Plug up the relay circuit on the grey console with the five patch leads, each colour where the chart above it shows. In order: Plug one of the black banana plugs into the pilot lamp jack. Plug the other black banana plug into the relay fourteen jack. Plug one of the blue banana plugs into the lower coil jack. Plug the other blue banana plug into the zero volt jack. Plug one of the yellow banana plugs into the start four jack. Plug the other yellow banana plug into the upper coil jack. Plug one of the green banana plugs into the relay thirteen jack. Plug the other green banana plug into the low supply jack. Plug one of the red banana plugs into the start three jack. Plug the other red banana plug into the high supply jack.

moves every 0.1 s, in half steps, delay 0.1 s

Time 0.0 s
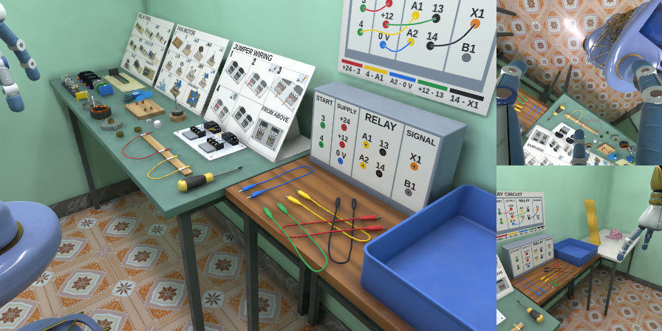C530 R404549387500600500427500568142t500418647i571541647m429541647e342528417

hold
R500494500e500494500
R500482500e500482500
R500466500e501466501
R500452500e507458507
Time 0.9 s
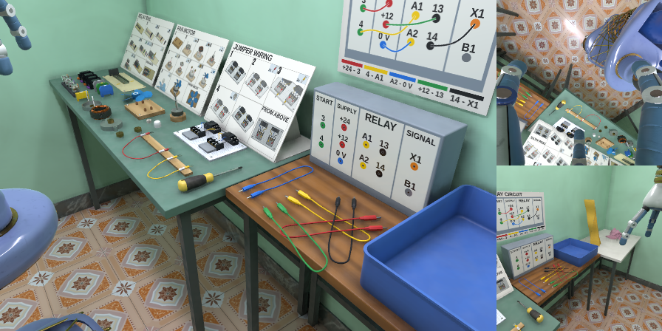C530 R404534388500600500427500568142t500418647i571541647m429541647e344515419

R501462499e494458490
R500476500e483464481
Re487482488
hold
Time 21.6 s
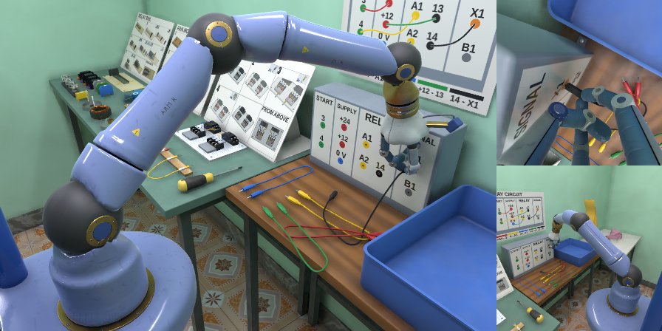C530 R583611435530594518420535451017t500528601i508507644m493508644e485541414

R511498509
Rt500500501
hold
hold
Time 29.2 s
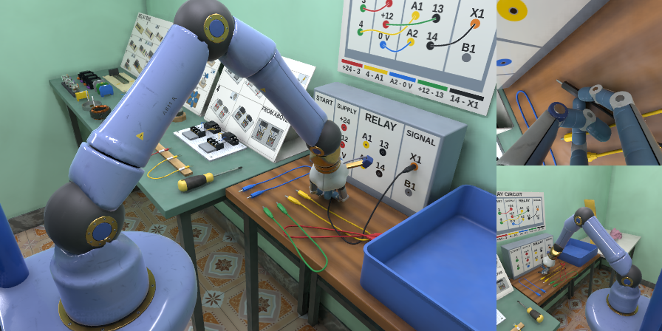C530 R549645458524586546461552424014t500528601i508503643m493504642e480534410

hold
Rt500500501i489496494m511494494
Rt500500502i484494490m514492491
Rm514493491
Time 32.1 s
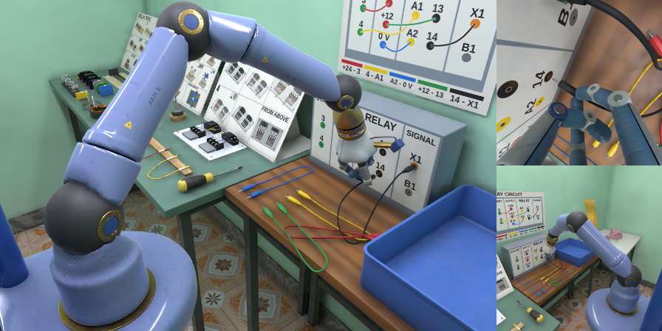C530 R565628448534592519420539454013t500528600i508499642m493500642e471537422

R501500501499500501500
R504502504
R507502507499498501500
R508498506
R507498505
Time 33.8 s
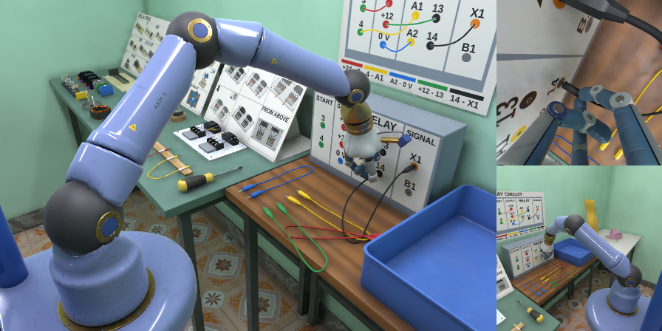C530 R569627451533593518420537453015t500528600i508505644m494506643e475542424

R518496514
R516498512
R514498509i484489489m514489490
Ri484488488
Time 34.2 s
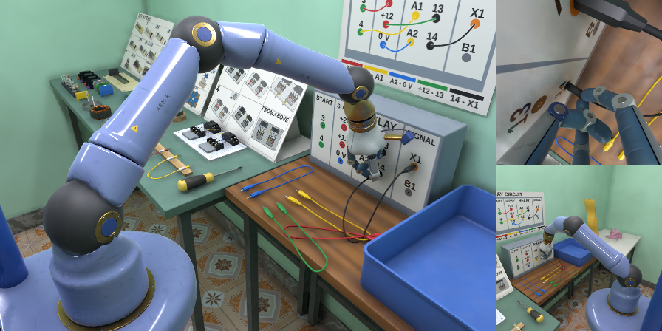C530 R571626453532593518420537453019t500528600i508509644m494510644e476543424

Ri483489489m514489490
Rt500500501
R508500506
R501502501
R495504497
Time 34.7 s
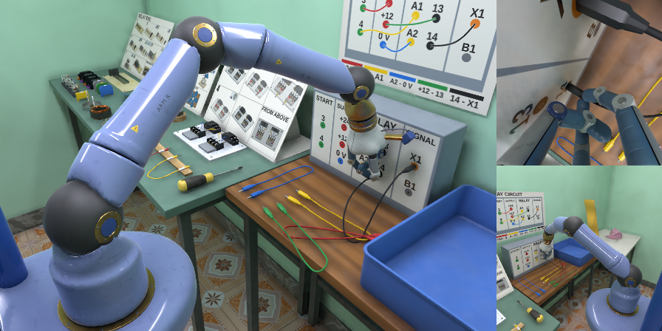C530 R571626453532593518420537453018t500528601i508508645m493509644e476543424

R490506495
R492504494
R495502497
hold
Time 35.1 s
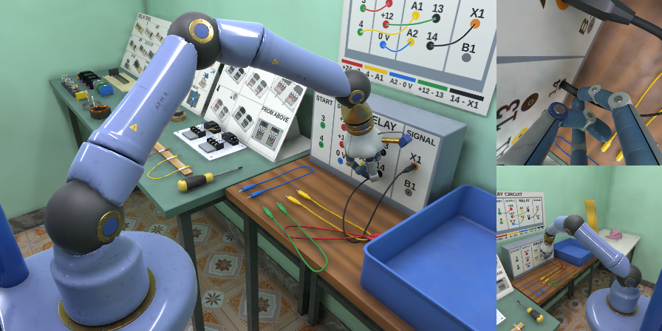C530 R569627451533593518420538453013t500528601i507501643m493502643e474541424

hold
Ri508505499m492505499
hold
Rt500500501
Ri511507502m489507502
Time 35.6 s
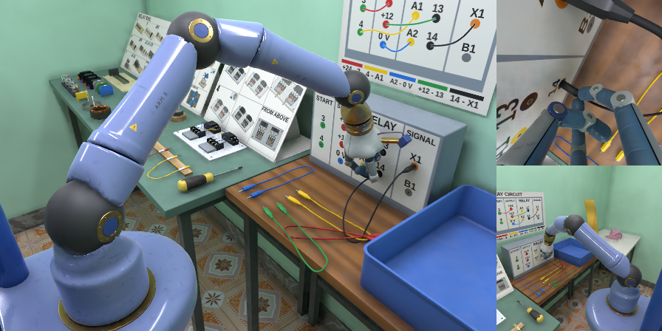C530 R569627452533593518420538453020t500528601i512504642m488505641e474541424

Ri505505504m495504504
Ri502503504m498503504
Rt500500499
Rt500499498i498500501
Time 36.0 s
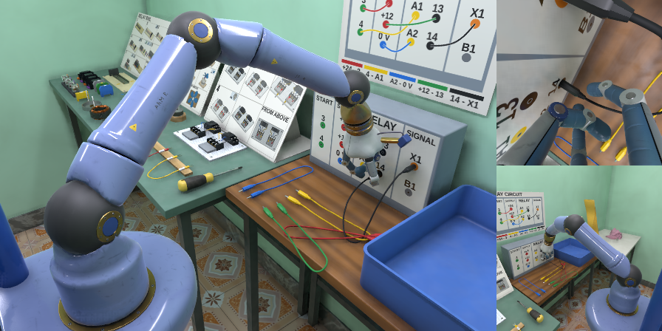C530 R569627451533593518420538453031t500528602i519510646m482510645e474541423

hold
Rt500500499
hold
Rt500500501m501500501
R499498499
R493488498497500503500t500500502
R483476499495500507500
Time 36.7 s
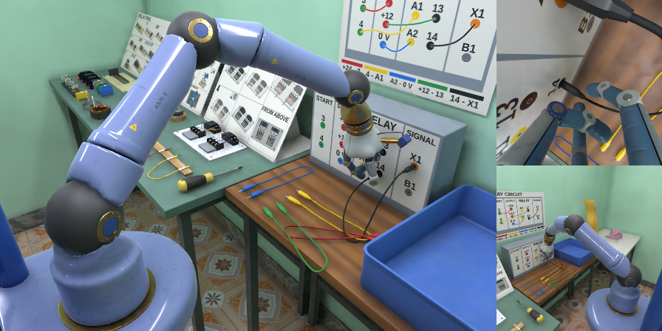C530 R569627451533593518420538453029t500528601i517510646m483510647e474541423

R461468505488492511500
R441466512482478513500
R437474516479462513500
R444486515478448511500
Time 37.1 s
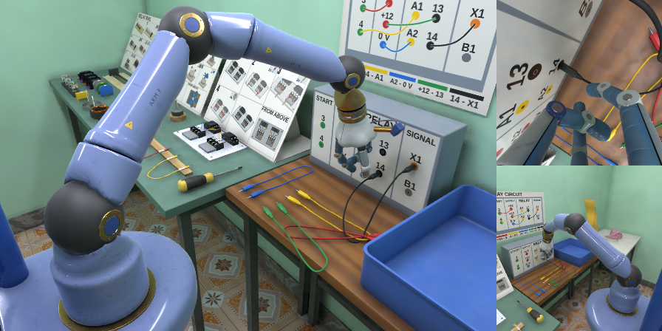C530 R559621453524596513423527442029t500528602i517510646m484510647e469538424

R450494515477436510500
R452494516480432510500
R455496513481432512500
R458500513484434512500
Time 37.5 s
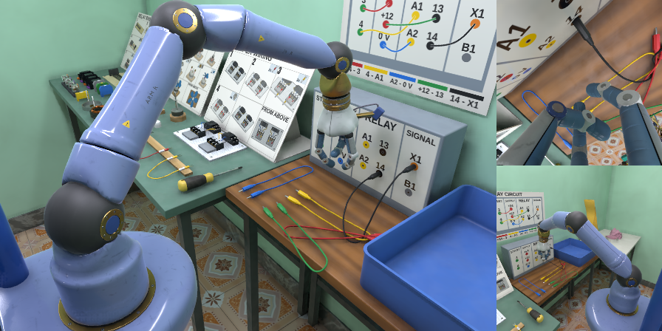C530 R548619456513599506457511410029t500528602i517510646m484510647e468536423

R460502512487434512500
R460502512488432513500
R460502512489430515500
R461502510491432516500
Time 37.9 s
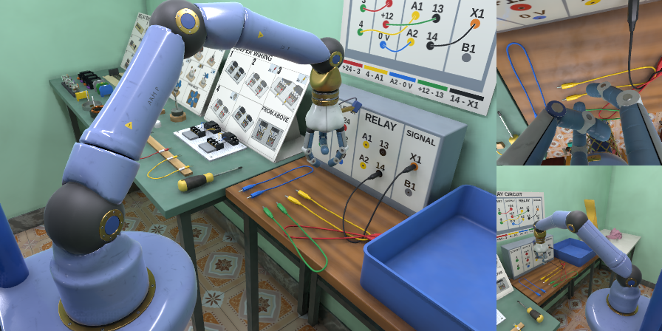C530 R540620459503600499505499400029t500528602i517510646m484510647e468536423

R463504509493432517500
R463504509493432517500
R463506509496432517500
R464506508499432520500
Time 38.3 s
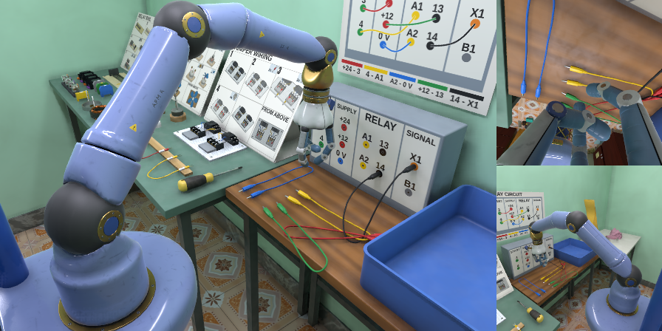C530 R531621461494600493554497416029t500528602i517510646m484510647e470537422

R466506507500432521500
R467508508500432521500e509514508
R467510508502432523500
R467510508504434526500
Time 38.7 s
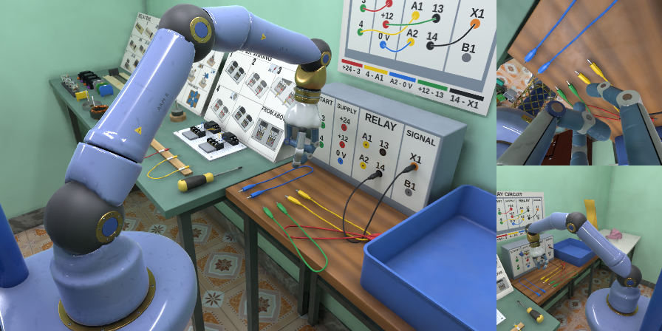C530 R523622462484598487588508453029t500528602i517510646m484510647e472539423

R469512504507434526500
R468514507507434526500
R468516507508436527500
R470520508510438529500
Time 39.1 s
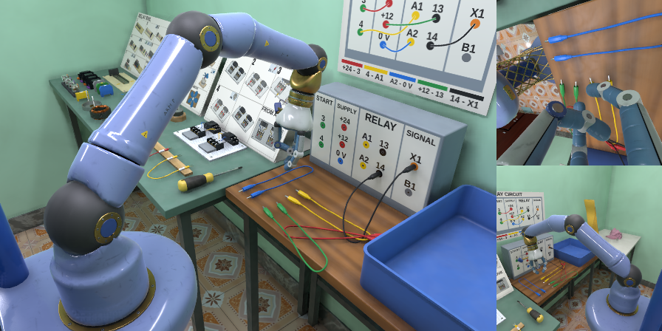C530 R516625464474595481596526500029t500528602i517510646m484510647e475543424

R470526505511440530500
R470530508509444532500
R474540507507456529500
R480546507504470523500
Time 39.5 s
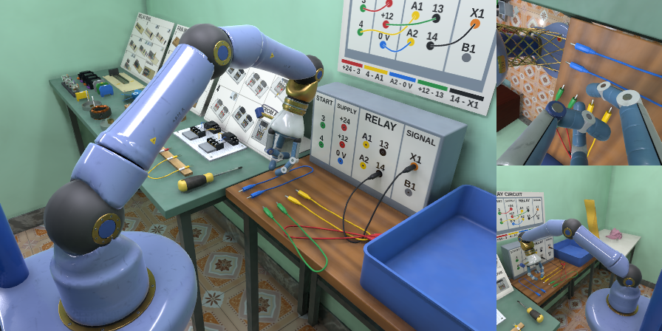C530 R510631465464589474580544541029t500528602i517510646m484510647e480550426

R486540505501484516500
R494528502500496508500
R497516500
hold
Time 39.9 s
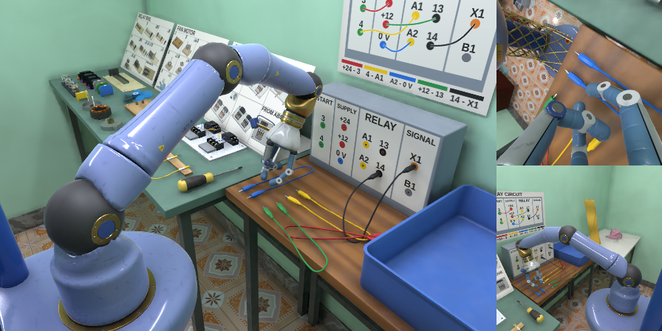C530 R507638466458586471570551549029t500528602i517510646m484510647e483556428

hold
hold
R490508495
R484516491
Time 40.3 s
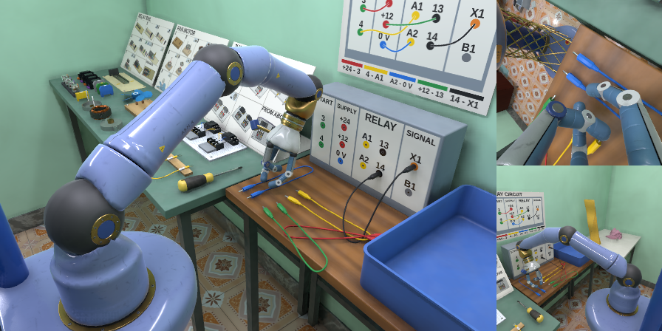C530 R507639466458586471570551549029t500528602i517510646m484510647e482555428

R482520489
R488520492
R492518494
R496516498
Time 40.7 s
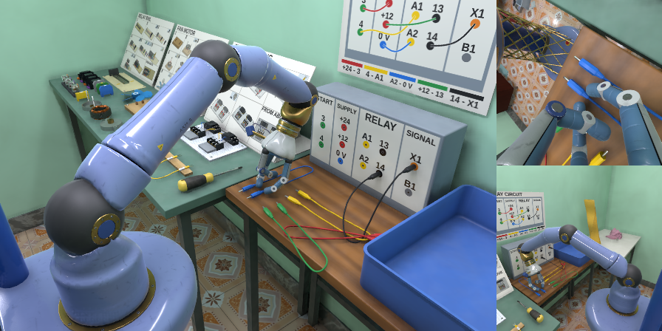C530 R503643464458586471570551549029t500528602i517510646m484510647e481554428

R499510499
Rm499501500
Ri499502502m498503501
Ri499503502m497505502
Ri491498500m509498500
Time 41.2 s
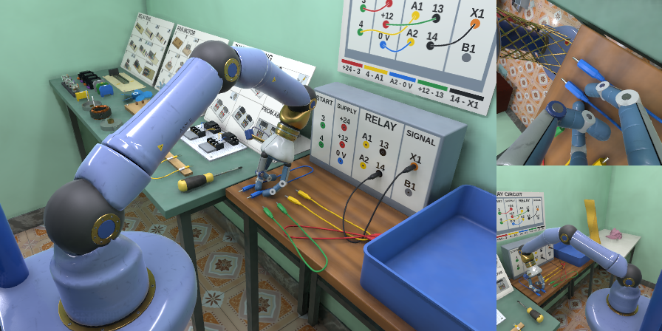C530 R503644464458586471570551549026t500528602i516508646m484508646e481554428

Ri483492490m516493492
Ri484493490
Ri488494491m511495493
Ri490499495m508500497
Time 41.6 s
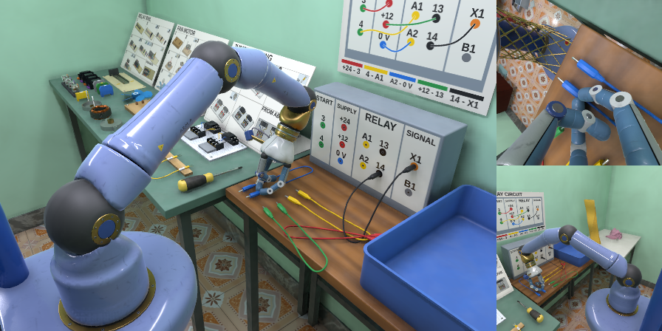C530 R503645464458586471570551549013t500528602i507502642m492502642e481554428

hold
hold
Rt500500499
Rt500500498i491498495
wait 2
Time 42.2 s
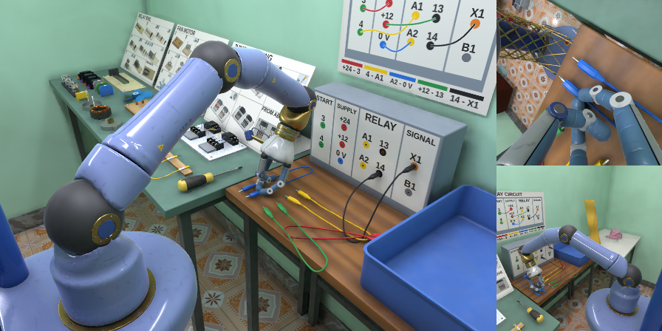C530 R503645464458586471570551549014t500528601i507503643m492503643e481554428

hold
Rt500500501i490495494m510496495
Ri485492490m516493489
Rt500500502
Ri484496490m516496490
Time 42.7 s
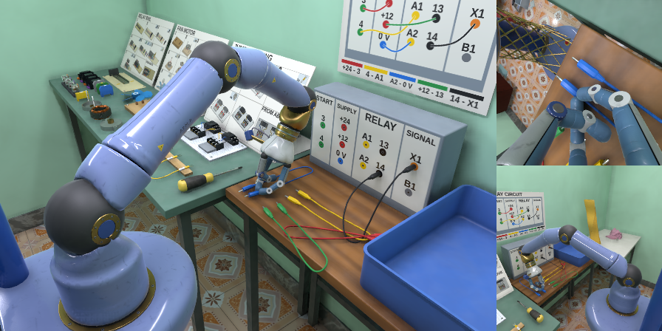C530 R503645464458586471570551549013t500528602i507499642m492499642e481554428

Rm516499491
Rt500500498i485499491m516500491
hold
hold
hold
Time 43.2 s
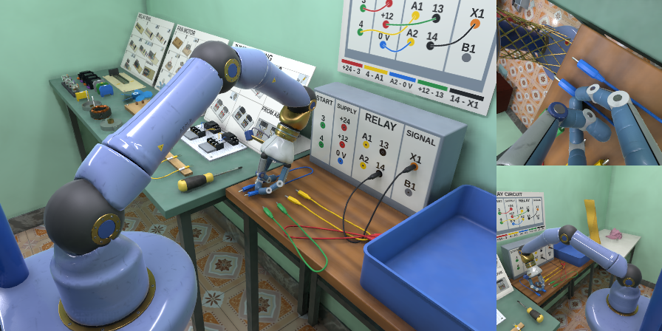C530 R503645464458586471570551549013t500528600i507499642m492499642e481554428

hold
R500486500
R501472499502498496500
R507452496507492493500
R516436494516482494500
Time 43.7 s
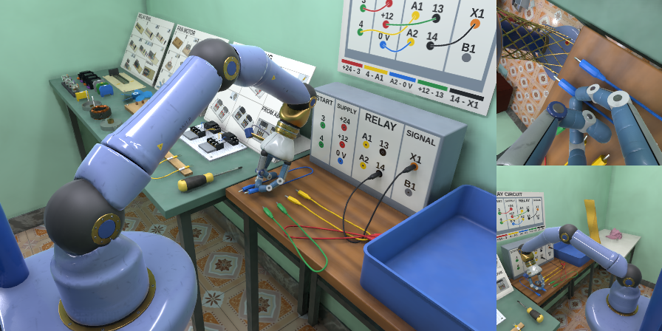C530 R503641464460587471571549551013t500528600i507499642m492499642e480550427

R523436490524466497500
R528446489530450497500
R529458488531440499500
R529466488530436500500
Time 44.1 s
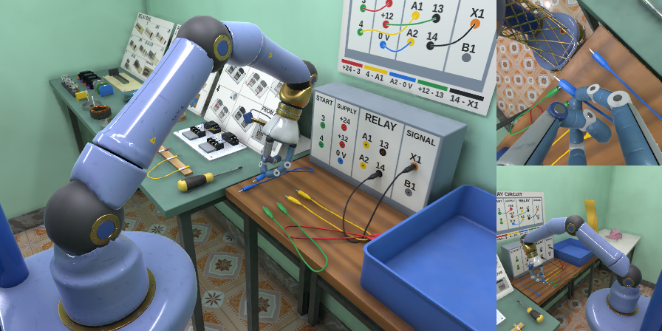C530 R509629462470593479553535577013t500528600i507499642m492499642e478539418

R530472489527436500500
R532476491527434497500
R530480489526432496500
R532482491523430496500
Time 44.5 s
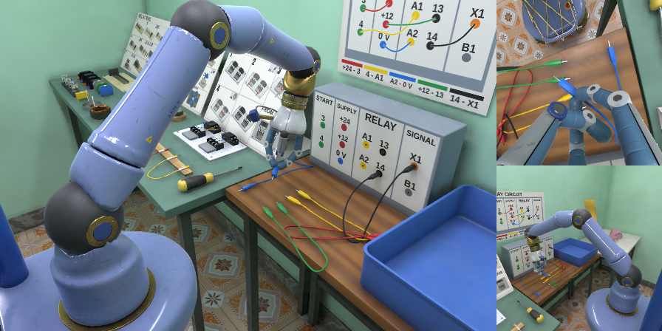C530 R516623460480597486510516598013t500528600i507499642m492499642e478533411

R532484493520430495500
R532486493520430493500
R530486492519430491500
R530488495515430490500
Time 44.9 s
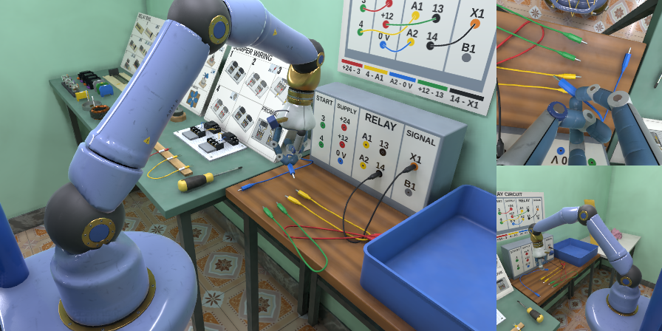C530 R523620458490599493460503592012t500528601i507499642m492499642e479529405

R531492496513428488500
R533492495513428488500
R532492493511428488500
R531492496508428485500e498490480
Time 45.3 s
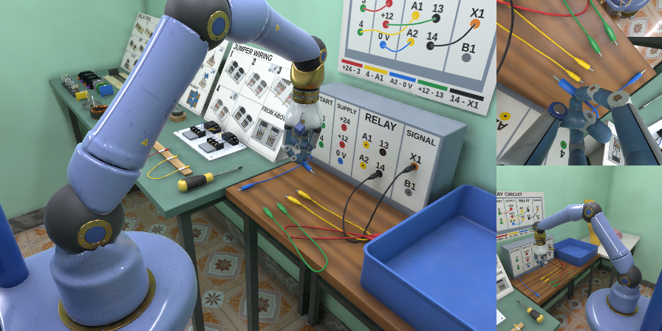C530 R530619457500600500419500559013t500528600i507499642m492499642e480527399

R531496499507428483500e498490483
R533498498505430482500
R534498496504430480500
R534500496503430479500
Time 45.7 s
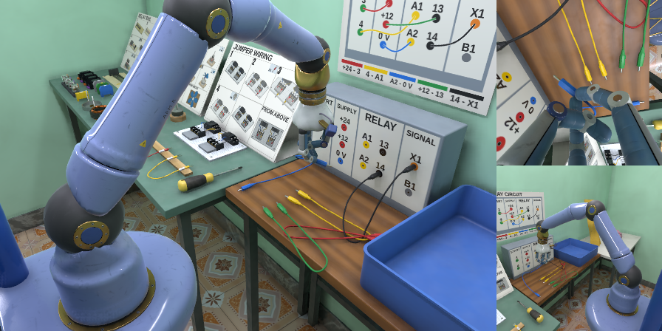C530 R537618457511599507401510510013t500528600i507499642m492499642e480526395

R537502499501432477500
R540508499500434476500
R547514498500442473500
R551524500500450473500
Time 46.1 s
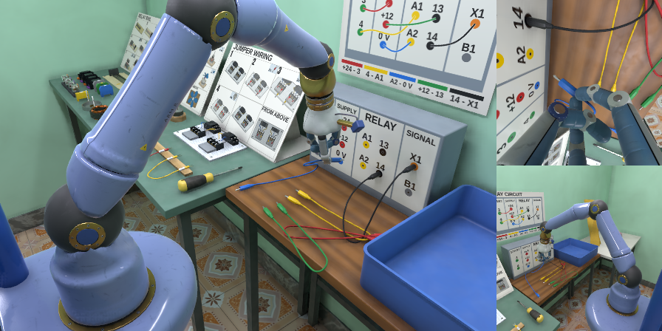C530 R546619457522596515411526462013t500528600i507499642m493499642e483526391

R549534504504470478500
R545540505507490483500
R529534506506500489500
R517524507
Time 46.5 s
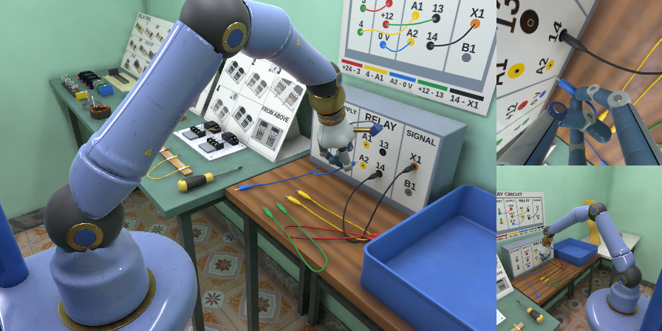C530 R556626457532592521424539447013t500528600i507499642m493499642e487530392

R505512503503502497500
hold
hold
hold
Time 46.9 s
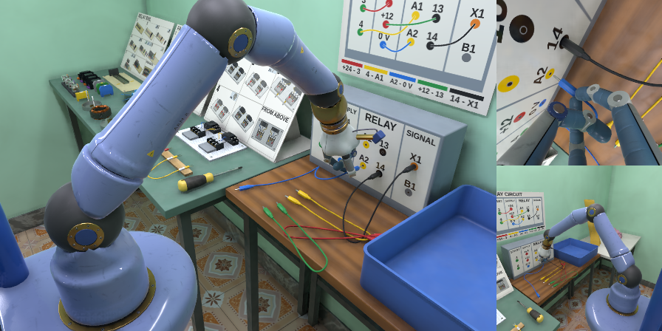C530 R557628458534591523425541449012t500528601i507499642m493499642e488530392

R504500502500494503500
R508502503498490504500
R508502503499492501500
R505500506
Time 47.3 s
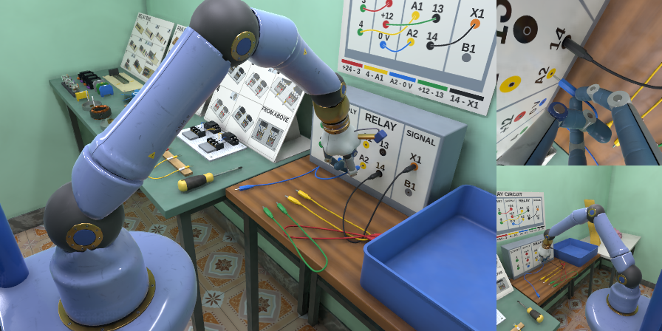C530 R558628458532592523426539445013t500528600i507499642m493499642e490532391

R505498506
R508498506
R511498506
R511496506
